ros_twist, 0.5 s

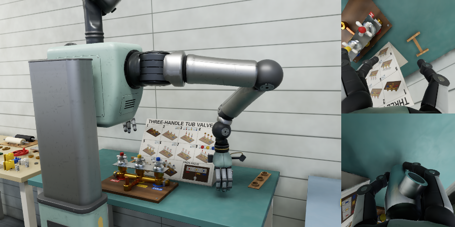R 339 -374 49, -2 -2 -100, -89 -45 2, 34, tips 0 -24 145, 23 19 146, 0 27 147, -23 17 145. L 435 163 237, 1 0 -100, 72 70 0, 90, tips 0 55 145, 23 -103 129, 0 -53 147, -23 -103 129. Base. Camera -732 -697 545, 88 45 -17, 45 -89 -4

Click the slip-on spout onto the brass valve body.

right_twist: {linear: {x: -0.042, y: 0.047, z: 0.003}, angular: {x: -0.01, y: 0.02, z: -0.22}}
right_gripper: {position: 0.019}
right_thumb: {thumb_x: 0.000, thumb_y: -0.010, thumb_z: 0.003}
right_index: {index_x: 0.000, index_y: 0.004, index_z: 0.000}
right_middle: {middle_x: 0.000, middle_y: 0.008, middle_z: 0.003}
right_ring: {ring_x: 0.000, ring_y: 0.005, ring_z: 0.002}
left_twist: {linear: {x: 0.000, y: 0.000, z: 0.000}, angular: {x: 0.00, y: 0.00, z: 0.00}}
left_gripper: {position: 0.090}
left_thumb: {thumb_x: 0.000, thumb_y: 0.000, thumb_z: 0.000}
left_index: {index_x: 0.000, index_y: 0.000, index_z: 0.000}
left_middle: {middle_x: 0.000, middle_y: 0.000, middle_z: 0.000}
left_ring: {ring_x: 0.000, ring_y: 0.000, ring_z: 0.000}
cmd_vel: {linear: {x: 0.000, y: 0.000}, angular: {z: 0.000}}
